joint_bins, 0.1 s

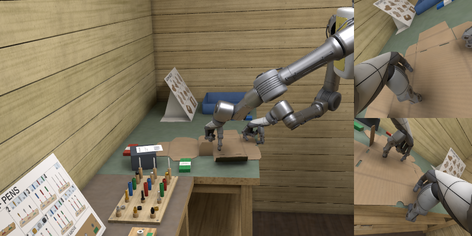R joints 1 15 -51 99 -37 -76 79, 487 -122 8, 19 -7 -98, 92 -35 20, 25, tips 15 22 122, 17 78 124, 7 47 81, -11 43 72. L joints 60 21 -93 70 50 -25 29, 664 -48 18, 1 0 -100, -57 82 -1, 49, tips 11 -5 134, 16 -93 135, 6 -47 78, -11 -44 69. Torso joints 914. Base. Camera 500 1900 720, 17 -95 -27, -99 -16 -5

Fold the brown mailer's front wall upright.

126 129 125 124 112 132 138 55 128 128 128 128 128 128 128 128 128 128 128 128 128 128 128 128 128 128 128 84 128 128 128 128 128 128 128 128 128 128 128 128 128 128 128 128
